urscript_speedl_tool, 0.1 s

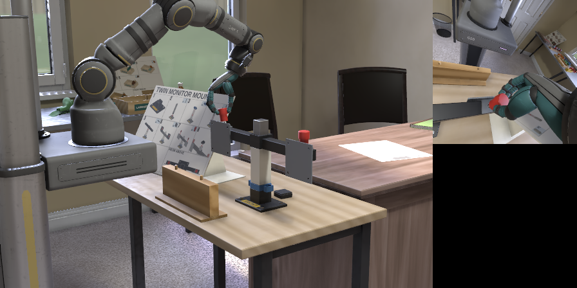R 14 276 1695, 13 97 -19, -98 15 11, 20, tips 13 23 104, 20 55 105, 6 56 104. Base. Camera 514, 0 22 98, 100 2 0

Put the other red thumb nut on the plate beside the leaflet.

speedl(in_tool([0.010, -0.008, 0.012, 0.00, 0.00, 0.00]), a=5)
rq_move(240)
set_thumb([0.000, 0.000, 0.000])
set_index([0.000, 0.000, 0.000])
set_middle([0.000, 0.000, 0.000])
set_base([0.000, 0.000, 0.00])
